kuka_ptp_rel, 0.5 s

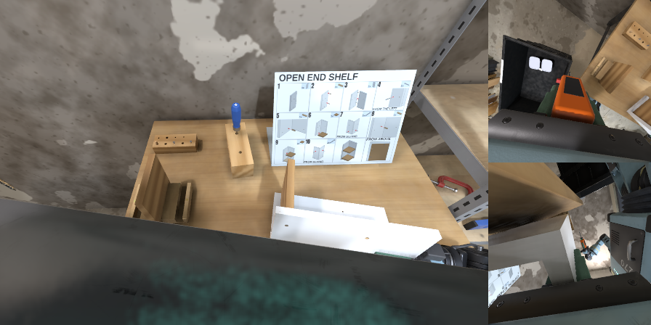R joints 53 69 -99 88 5 70 -138, 286 -275 92, 3 100 -1, -99 3 14, 18. L joints 111 99 -74 120 102 -115 53, 249 504 382, 0 1 -100, 49 -87 -1, 42. Torso joints 510. Base. Head 9 53. Camera 96 11 627, 59 9 -80, 15 -99 0

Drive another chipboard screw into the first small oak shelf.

R: PTP_REL {A1 -3.43, A2 -3.81, A3 1.44, A4 -5.99, A5 -0.06, A6 1.87, A7 -8.10}
R: GRIP(0.3)
L: PTP_REL {A1 -0.01, A2 -0.05, A3 -0.01, A4 -0.07, A5 -0.02, A6 0.01, A7 -0.02}
L: GRIP(31.8)
